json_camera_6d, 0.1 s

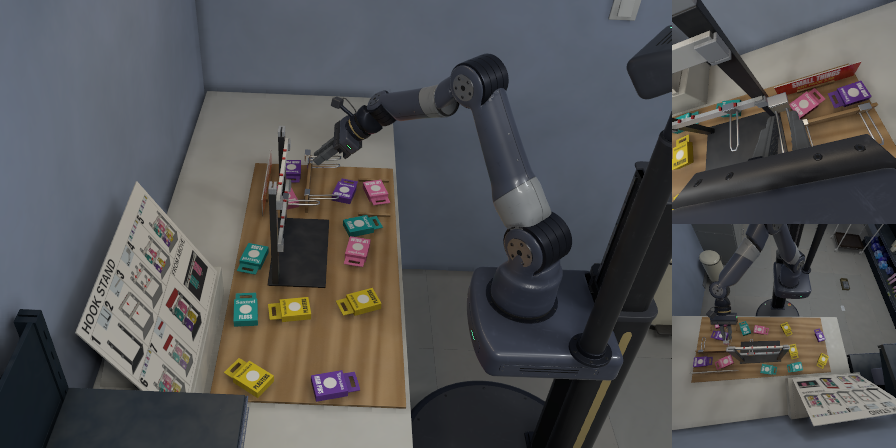R -44 -176 1865, -74 50 46, 3 -65 76, 18. Base. Camera 1277, 3 -76 -65
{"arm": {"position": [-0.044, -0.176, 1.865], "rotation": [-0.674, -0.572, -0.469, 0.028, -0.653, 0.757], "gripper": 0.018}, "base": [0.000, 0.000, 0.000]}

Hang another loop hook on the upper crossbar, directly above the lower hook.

{"arm": {"position": [-0.049, -0.183, 1.799], "rotation": [-0.679, -0.569, -0.465, 0.026, -0.651, 0.758], "gripper": 0.000}, "base": [0.000, 0.000, 0.000]}
